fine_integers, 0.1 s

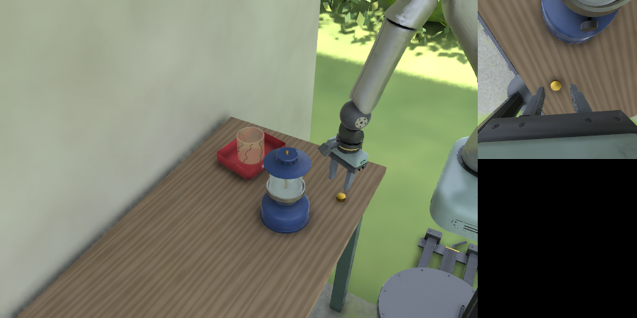R 382 169 84, 5 5 -100, 93 -36 3, 46. Base. Camera 117 1059 940, 43 -63 -65, -85 -53 -5
38173,16870,8371,-25791,-17625,-1161,4618,0,0,0

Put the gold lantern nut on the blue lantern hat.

37565,15921,6874,-25193,-18709,-216,4618,1,14,0
